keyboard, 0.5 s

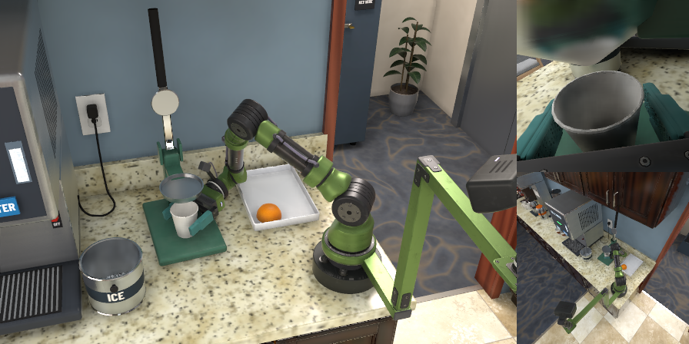R -202 970 1175, -64 18 -75, -76 0 64, 88. Camera 1040, 0 57 82, 100 0 0

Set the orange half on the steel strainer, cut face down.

> d51 r8 w50 i4 q1 l3
